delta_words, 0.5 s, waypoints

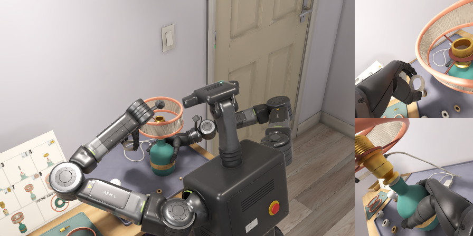R -105 1076 1249, -54 34 -77, -82 -1 57, 96, tips 16 -10 123, 21 105 124, 4 97 125, -13 99 122, -28 102 104. L -206 932 1151, 0 100 1, 70 0 -72, 45, tips 15 -16 124, 24 -76 125, 7 -76 125, -10 -42 56, -22 -42 51. Base. Camera 1910, -2 58 81, 100 3 0

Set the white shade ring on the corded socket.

R left 1 away 2 tipaway 0 close 14t500505501i500496501m500494500r500497500l500501499 L right 30 up 110 away 30 ccw 35 close 14t501486498i499508499m500507499r500502501l501500500 B500500500
